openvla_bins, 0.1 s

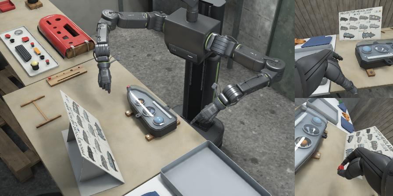R -195 -41 1798, 3 74 67, 10 67 -74, 4, tips 13 27 105, 13 51 106, 6 38 54, -9 35 48, -18 35 44. L 239 90 1672, -40 39 83, 64 -52 56, 60, tips 13 11 103, 13 -87 104, 5 -37 62, -8 -33 56, -18 -32 50. Base. Camera 1311, -3 -74 -67

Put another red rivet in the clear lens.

142 135 118 128 120 121 1 128 128 128 128 128 128 128 128 128 128 128 128 128 128 128 128 128 128 128 128 128 190 128 128 128 128 128 128 128 128 128 128 128 128 128 128 128 128 128 128
